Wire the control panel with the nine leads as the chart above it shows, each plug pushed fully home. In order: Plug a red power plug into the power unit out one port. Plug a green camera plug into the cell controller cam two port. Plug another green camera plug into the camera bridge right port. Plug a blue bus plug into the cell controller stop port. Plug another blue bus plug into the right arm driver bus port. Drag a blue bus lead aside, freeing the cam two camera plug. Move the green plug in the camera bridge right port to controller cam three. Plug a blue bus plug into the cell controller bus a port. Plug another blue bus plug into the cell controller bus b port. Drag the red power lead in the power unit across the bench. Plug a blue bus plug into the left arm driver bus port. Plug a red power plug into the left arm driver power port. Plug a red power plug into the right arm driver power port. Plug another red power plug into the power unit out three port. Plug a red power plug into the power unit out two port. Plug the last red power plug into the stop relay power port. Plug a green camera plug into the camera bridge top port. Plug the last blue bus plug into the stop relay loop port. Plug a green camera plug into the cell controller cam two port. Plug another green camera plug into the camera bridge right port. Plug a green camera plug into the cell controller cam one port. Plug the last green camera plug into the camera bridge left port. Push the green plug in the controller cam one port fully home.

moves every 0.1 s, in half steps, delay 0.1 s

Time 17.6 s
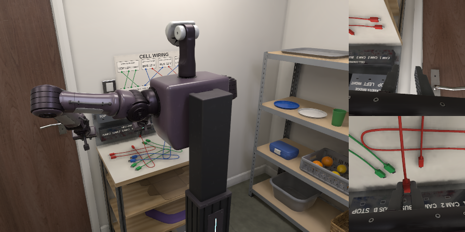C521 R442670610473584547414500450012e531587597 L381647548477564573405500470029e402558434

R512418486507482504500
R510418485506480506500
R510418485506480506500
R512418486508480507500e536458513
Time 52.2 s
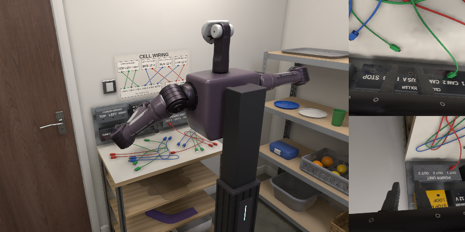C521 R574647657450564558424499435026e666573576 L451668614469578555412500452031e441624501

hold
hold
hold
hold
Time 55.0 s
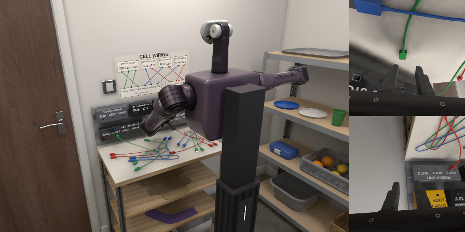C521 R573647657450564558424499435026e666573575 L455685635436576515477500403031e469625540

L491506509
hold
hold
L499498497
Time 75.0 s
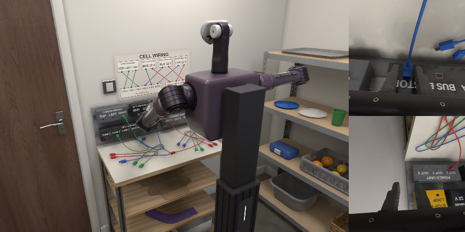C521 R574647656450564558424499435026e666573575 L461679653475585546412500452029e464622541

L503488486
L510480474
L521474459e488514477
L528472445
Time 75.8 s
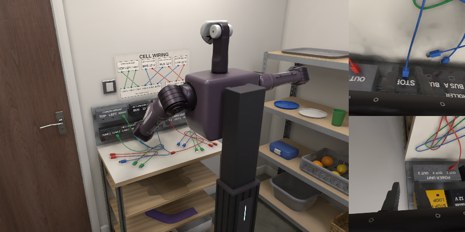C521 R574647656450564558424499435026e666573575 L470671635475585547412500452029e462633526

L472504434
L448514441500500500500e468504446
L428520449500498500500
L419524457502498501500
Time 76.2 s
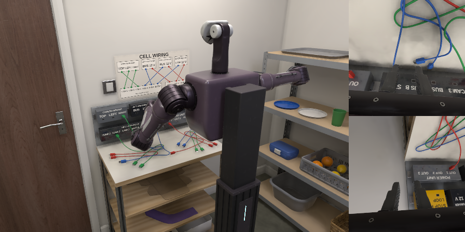C521 R574647656450564558424499435026e666573575 L462673622474585547412500452029e456635513

L424524472
L434522486500498500500
L445520508
L456520526
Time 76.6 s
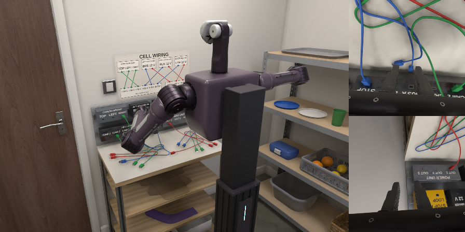C521 R573647656450564558424500435026e666573575 L447678617473584547413500451029e450632507

L466520541502500501500
L472518546
L475516545
L477514542
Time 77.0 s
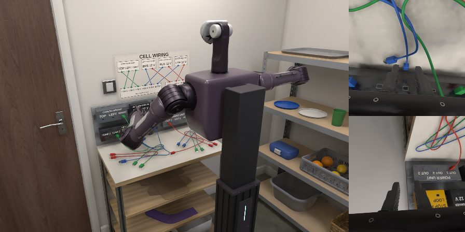C521 R574647657450564558424499435026e666573575 L439683627473584547413500450029e450629515

L481512535
L486510524
L491504511
L497498501
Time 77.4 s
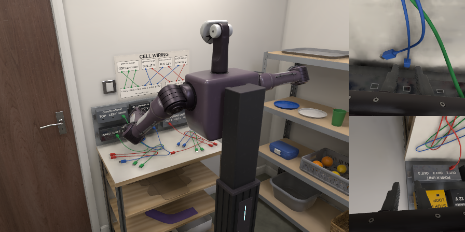C521 R574647657450564558424499435026e666573575 L435685634473584547413500451029e451627520

hold
hold
L495508504500502500500
L491518511500504500500
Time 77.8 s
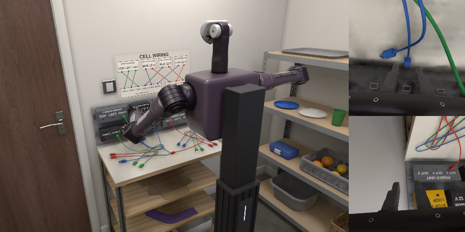C521 R574647656450564558424500435026e666573575 L435686634473584547413500451029e452627521

L489526517500504500500
L485530519500504500500
L488528518
L491526511501502498500
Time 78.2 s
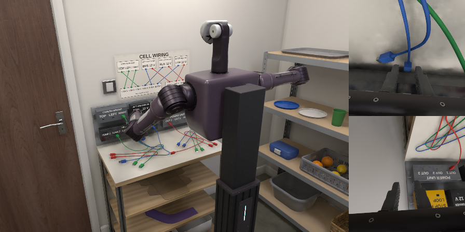C521 R574647657450564558424499435026e666573575 L432692638474584548412500453029e454625527

L494520506
L496514503
L499506502502500501500
hold
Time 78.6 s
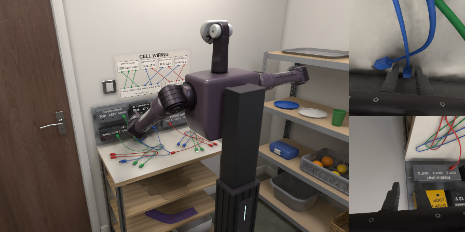C521 R574647656450564558424499435026e666573575 L431696641476584548411501454029e455625529

hold
L498498495500500500471
hold
L499498497
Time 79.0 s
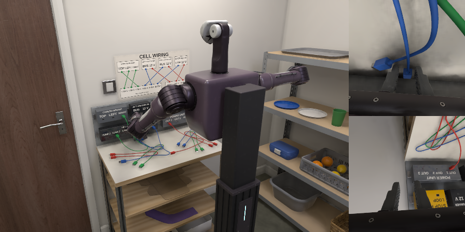C521 R574647656450564558424499435026e666573575 L431696641475584548411500454029e455625529

hold
hold
hold
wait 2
L504484489
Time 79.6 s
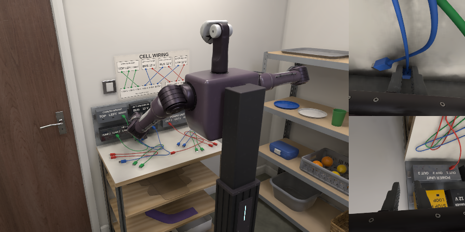C521 R574647656450564558424499435026e666573575 L431696641475584548411500454015e455625529

L509468480e483500481
L519456474e480502475
L529448468
L544444465
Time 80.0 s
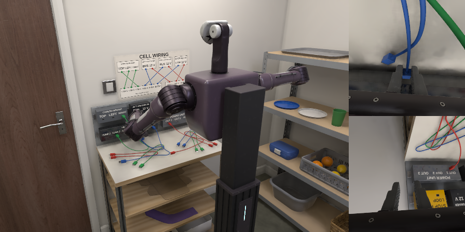C521 R574647656450564558424499435026e666573575 L435688636475584549411500454015e451626522

L557446463
L565452461
L565464454
L562468454502500501500
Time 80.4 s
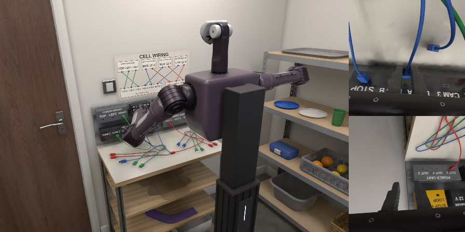C521 R574647657450564558424499435026e666573575 L449678627475584549411500454015e452631515

L559468460503500502500e510516478
L561462472505500503500e512512491
L563452489507498504500e518512505
L570444507510498506500e522508522
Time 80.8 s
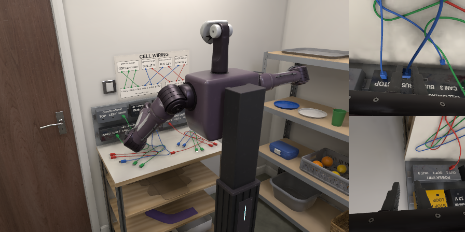C521 R573647656450564558424500435026e666573575 L462669622473581552411500454015e454634512

L573438520512498507500e523502533
L573434525513500505500e521498541
L571434524513500505500
L564440524512498507500
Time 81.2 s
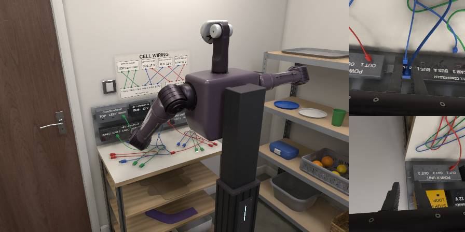C521 R574647657450564558424499435026e666573575 L478655627469574559412500453015e459634520

L553446527510498506500
L536462534509500505500
L518478537508500502500
L498494540
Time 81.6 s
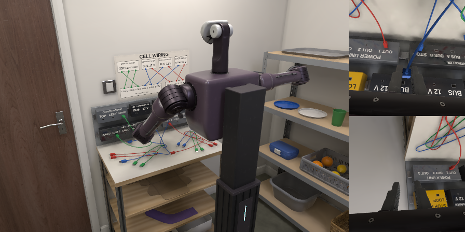C521 R574647657450564558424499435026e666573575 L487647635465569563412500452015e461629529

L483504539
L482508533
L485506524
L491502511
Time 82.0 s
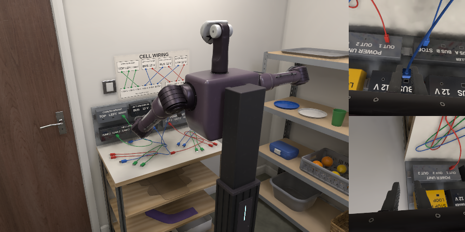C521 R573647657450564558424500435026e666573575 L484649643465569564412500452015e459625533

hold
hold
hold
hold
hold
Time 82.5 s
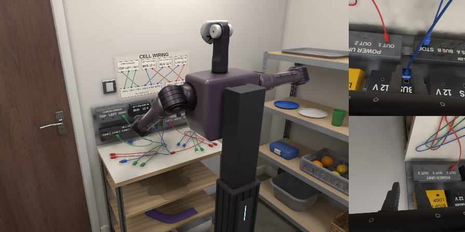C521 R574647657450564558424499435026e666573575 L483649644465569564412500452015e459625533

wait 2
L494498506502500501500
L486498517503500502500
L479496525503500502500
L477496529503500502500
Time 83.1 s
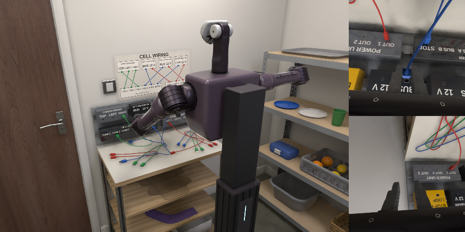C521 R574647656450564558424499435026e666573575 L481649647465567565412500452015e458622535

L479494530505500503500e493470521
L481494526e494472519
L486496517502500501500
L491498511
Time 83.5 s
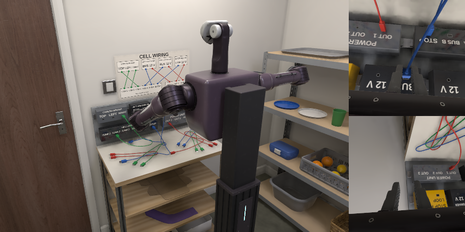C521 R574647657450564558424499435026e666573575 L477648653463565566412500452015e456617538

L493498508
L494498506
L493498508
L492498510
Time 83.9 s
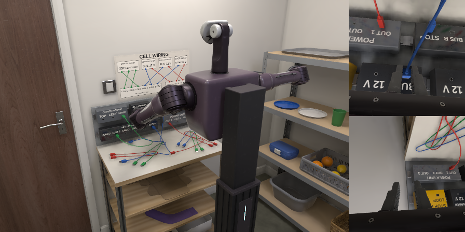C521 R574647656450564558424499435026e666573575 L476648655463565566412499452015e457616540

L490498513
L490498515
L489498517
L488498518
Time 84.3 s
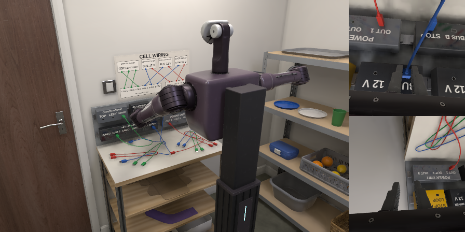C521 R574647656450564558424500435026e666573575 L475648657463566566412499452015e458615541

hold
hold
L495498502
L499498493
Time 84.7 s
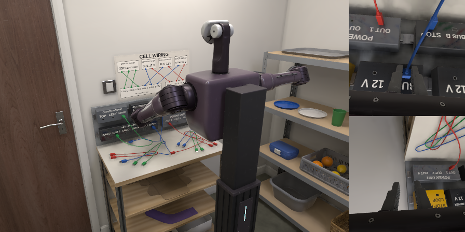C521 R574647656450564558424500435026e666573576 L474648658463566566412499452015e458615541

hold
L501498494502500501500
hold
hold
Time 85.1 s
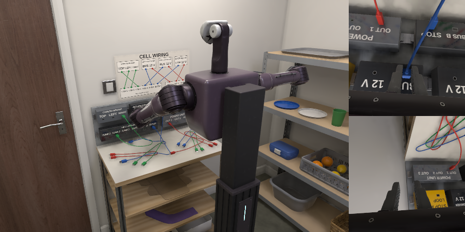C521 R574647657450564558424499435026e666573575 L474648658463565567412500452015e457615540

L501498494500500500514
hold
hold
hold
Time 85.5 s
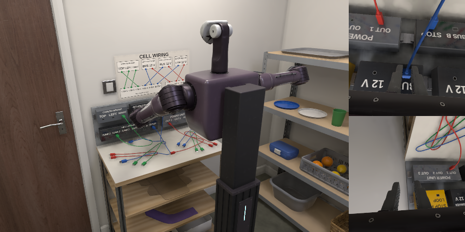C521 R574647657450564558424499435026e666573575 L475648658463565567412499452025e457615540

hold
hold
L500498496
L505490487
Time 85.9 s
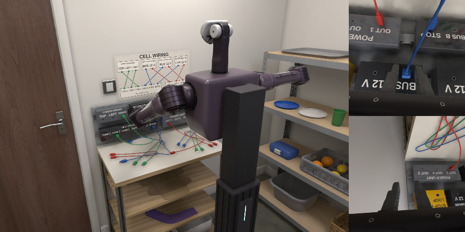C521 R574647656450564558424499435026e666573575 L475648657463565567412499452029e457615540

L510480474
L520476456
L529478440
L535486428
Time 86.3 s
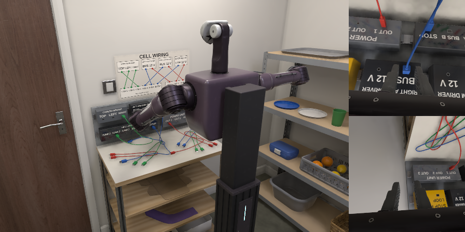C521 R574647656450564558424499435026e666573575 L479644649463565567412500452029e456620536

L535494421498498499500
L521506420497494498500
L501518425495490497500
L474532431491486495500
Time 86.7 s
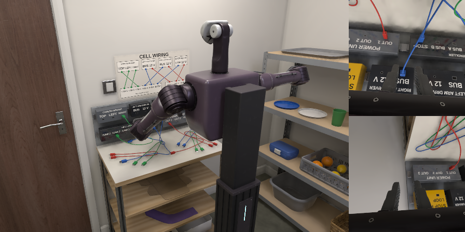C521 R574647656450564558424499435026e666573575 L484645632462567564414500449029e458630526

L453542437490482494500
L438550443488480493500
L432552446489480491500
L429554447489478491500
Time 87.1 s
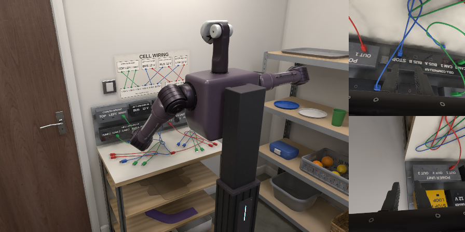C521 R574647656450564558424499435026e666573575 L472656620458574553422500438029e459637514

L432552446489478491500
L435550448490478490500e514518467
L438546452490480490500
L448538462493484492500
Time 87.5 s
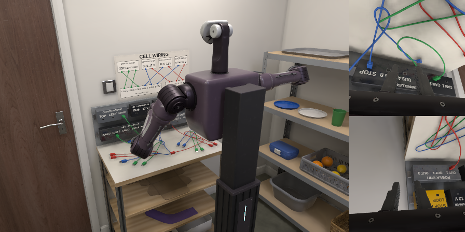C521 R574647656450564558424499435026e666573575 L458667609456581540433500426029e462641505

L464528471494488494500
L480514482
hold
hold
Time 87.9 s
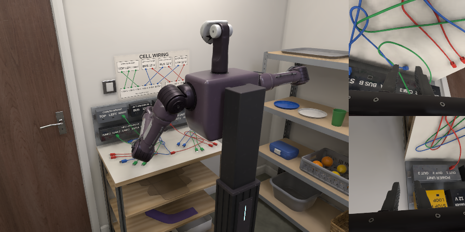C521 R574647656450564558424499435026e666573575 L453671605457583535437500423029e463642502

hold
hold
hold
B500504500
B501515500
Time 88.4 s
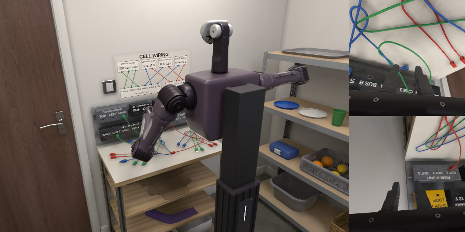C521 R573647656450564558424499435026e665573575 L453671605456583535437499422029e462642502

B501531500
B501544500
B502553500
B502555500
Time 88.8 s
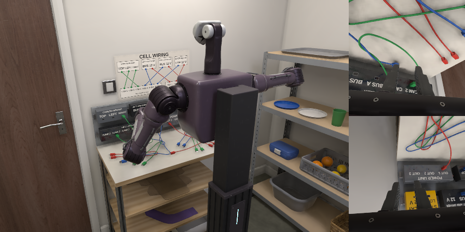C521 R557647648450564558424499435026e650573567 L437671596456583535437500422029e447642493

B502552500
B501543500
B501529500
B500513500
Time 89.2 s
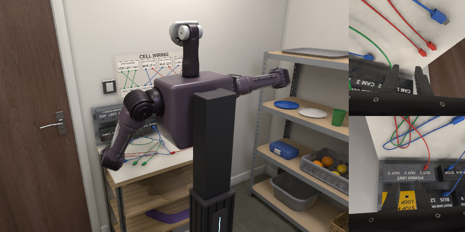C521 R540647639450565558424500435026e633573558 L419671587457583535437500423029e430642485

hold
hold
hold
hold
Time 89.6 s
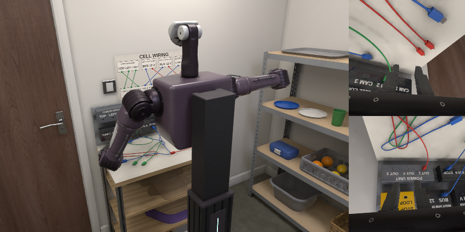C521 R541647639450564558424499435026e633573557 L421670588456583535437499423029e430642485

hold
hold
hold
hold
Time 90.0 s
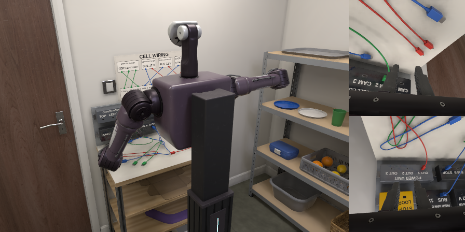C521 R540647639450564558424500435026e633573558 L419671587457583535437500423029e430642484

hold
R482502488497494496493 L503500502498508499471
R460504478493486492500 L508502507497516496500
R441506470488480489500 L514502512496524495500
